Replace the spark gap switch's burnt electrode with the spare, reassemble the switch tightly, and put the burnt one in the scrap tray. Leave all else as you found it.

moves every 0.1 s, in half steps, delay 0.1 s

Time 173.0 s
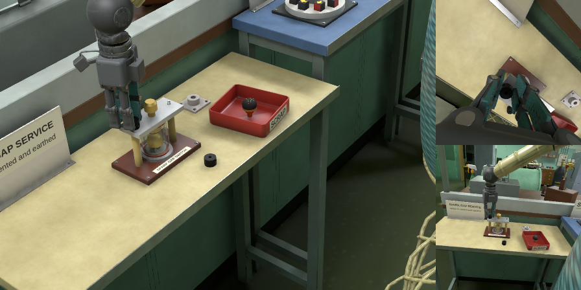C535 R447700553500600500549500587024e531578611

R510498509499610498500
R511498506500602500500
R508498503500562500500
hold
hold
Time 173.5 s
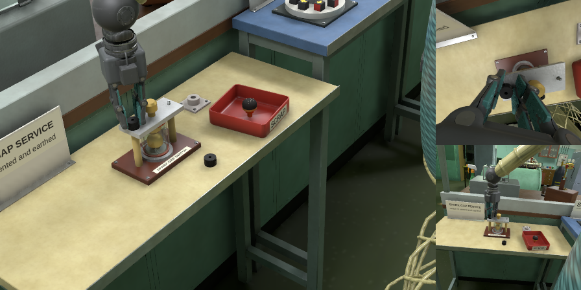C535 R449700554500600500594500535024e532570603

hold
R499498498500500500500
R499498498500492500510
R496498495500454500506
R491500493500414500500e495534535
R490502491500396500500e493540535
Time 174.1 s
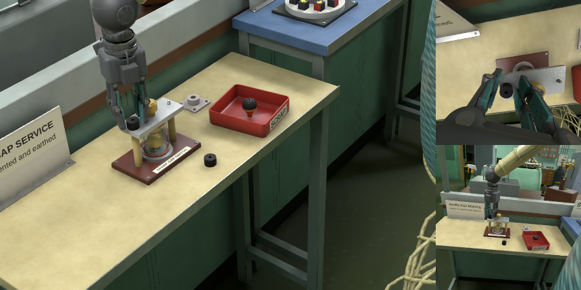C535 R449700554500600500587500549031e532572606

R492500490500394500500
R495500487503394501500
R496500486501392502500
R501500487500392500500
R504500488500394500500
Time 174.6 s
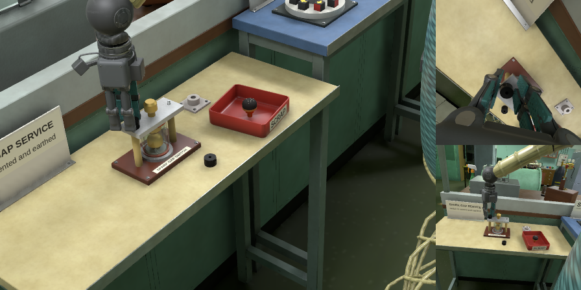C535 R447700550500600500494500600030e530586617

R505500487501394502500e498530520
R508500488501394502500e499526518
R511500489502392499500
R512500493502392499500
R514502496500394500500
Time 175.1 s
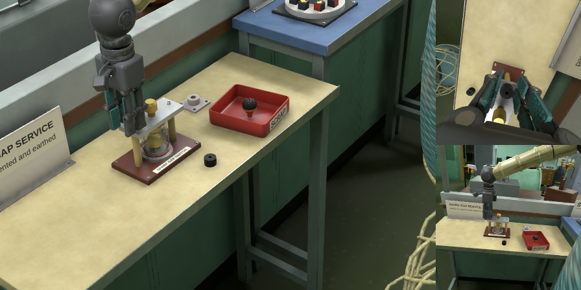C535 R449700547500600500411500546030e530595623

R514502498500394500500
R513500499500394500500
R512500502500406500470
R503500501500478500500
R492500497500560500500
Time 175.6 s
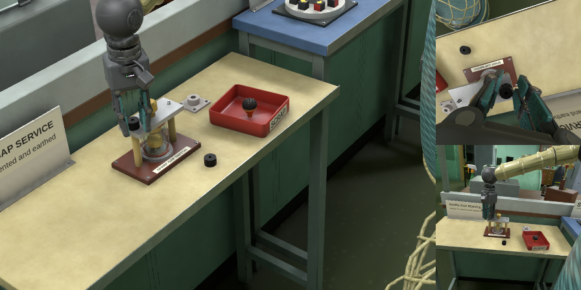C535 R452700547500600500408500461028e531601628

R488500496500600500500e493470473
R487500499500608500500e495466472
R486500504500610500500e496472476
R490498506500608500500e500470478
R490498508498612501500e502466478
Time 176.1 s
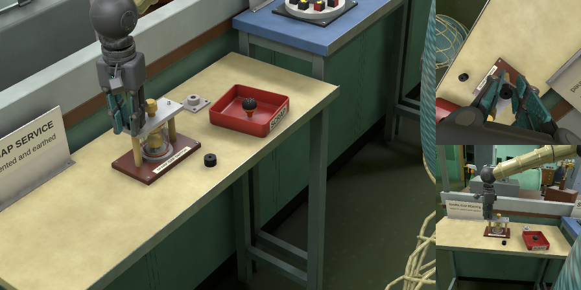C535 R448700547500600500412500548025e529593622

R493498509498610501500e502464478
R496498510500608500500
R496498512500612500500
R498498512500610500500
R501498513500610500500
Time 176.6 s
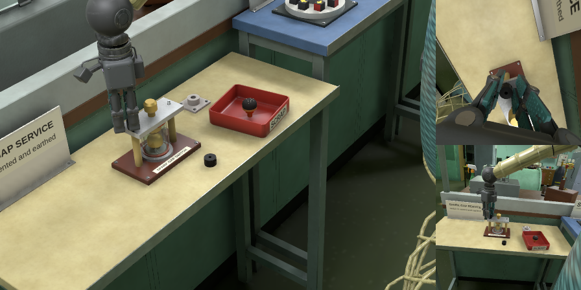C535 R447700550500600500485500599025e530586617

R505498513500610500500e507454465
R506498510500604500500e507452460
R505496507500570500500
hold
R500496500499506498500
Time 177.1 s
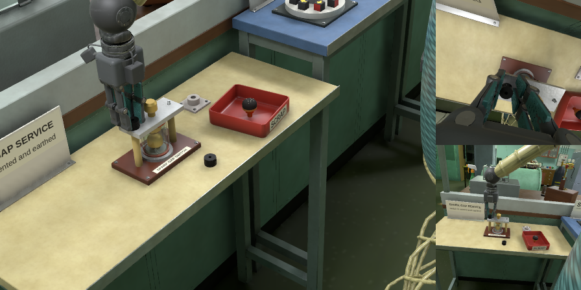C535 R448700553499600500569501572024e532576609

hold
R500496500500502500510
R500496500500500500506
hold
hold
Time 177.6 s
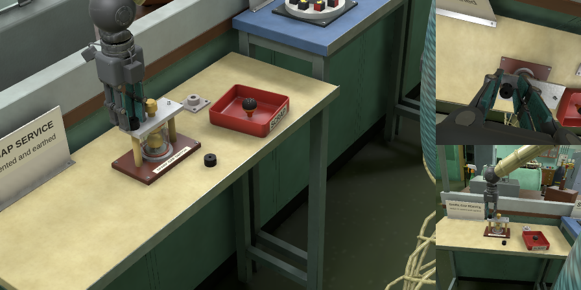C535 R448700553500600500569500572030e532576609

hold
hold
hold
R500494500
R500484500
R502466499
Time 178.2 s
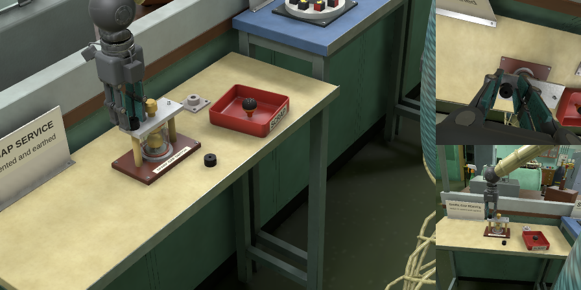C535 R448699553500600500570500572030e532575610

R504452498500498500500
R513456499500488500500
R526470500500472500534
R547486504500446500500
R567496505500424500500
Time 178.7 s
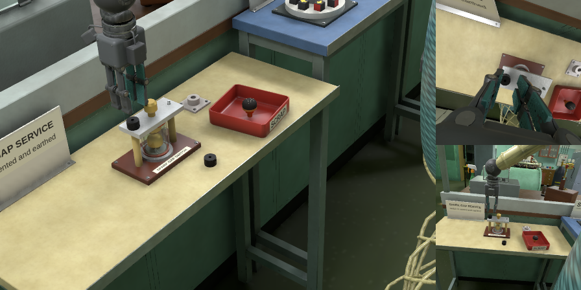C535 R452690553500600500557500582038e538570615

R580504506502410499500
R587512505502404499500
R588530505500402500500e526516558
R588550505500402500500
R582566505502406499500
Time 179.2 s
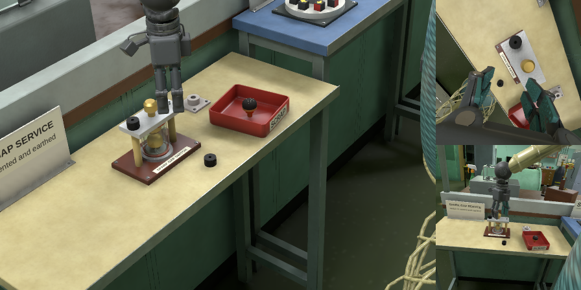C535 R475694555499600500472500596064e545573632

R573572504502416499500
R555576501499438498500
R533576501499462498500
R515570500500482500500
R504558498
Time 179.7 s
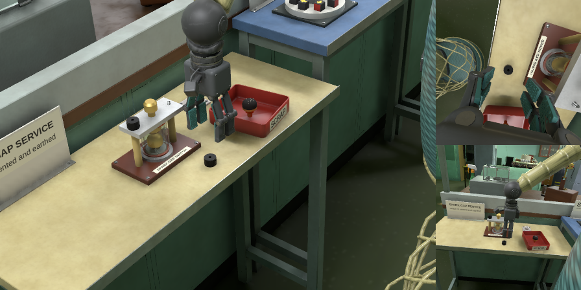C535 R490712556500600500423500564064e544583637

R500538500
R500518500
R500506500
R500502500
hold
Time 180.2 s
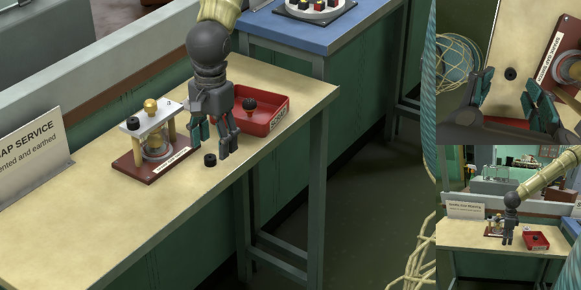C535 R490722556499600500422500563064e540589636

hold
hold
R500512500502500499474
R499524498
R499526498
R500520500
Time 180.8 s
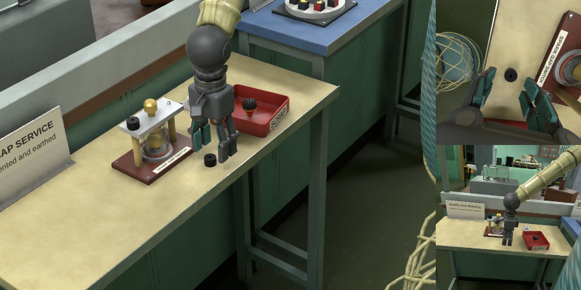C535 R490725556500600501422500563038e538591635

R502510499
hold
hold
R500500500498500501462
hold
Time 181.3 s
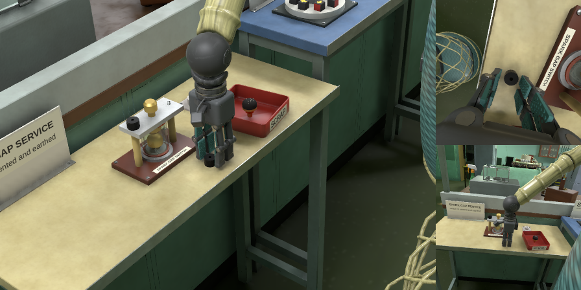C535 R491727556500600500422500563038e538592635

R500500500500500500500
hold
hold
hold
hold
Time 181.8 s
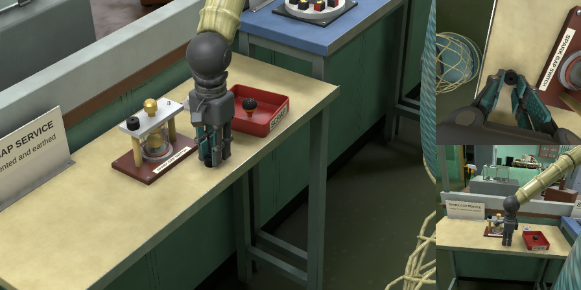C535 R490727556500600500422500563024e538592635

hold
R500492500
R500484500
R500464500
R500444500
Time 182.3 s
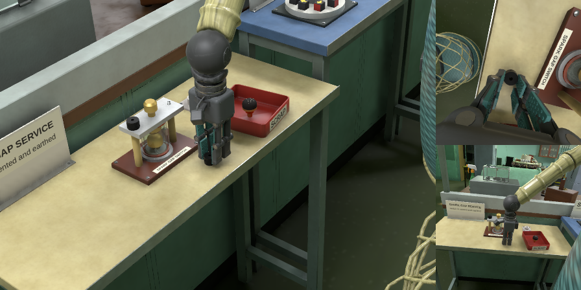C535 R491725556500600500422500563024e540589636

R497428503
R489422511
R471420525
R456424540
R443438552
